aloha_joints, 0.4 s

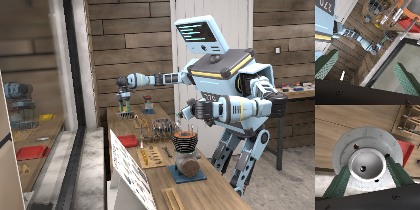R joints 79 75 -45 83 93 -92 -4, 481 -533 188, 7 23 -97, -16 96 21, 71. L joints 104 59 -76 85 163 -83 -63, 483 222 342, -31 -93 -18, 89 -22 -39, 110. Torso joints 405. Base. Camera 1268 1295 672, -49 -84 -23, -86 51 -6
[1.817, 1.028, -1.330, 1.492, 2.838, -1.453, -1.103, 1.00, 1.379, 1.314, -0.787, 1.444, 1.623, -1.604, -0.078, 0.64, 0.405, 0.000, 0.000, 0.000]

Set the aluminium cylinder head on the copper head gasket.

[1.397, 0.930, -0.824, 1.472, 2.867, -1.503, -0.923, 1.00, 1.372, 1.339, -0.754, 1.564, 1.721, -1.579, 0.062, 0.55, 0.406, 0.000, 0.000, 0.000]
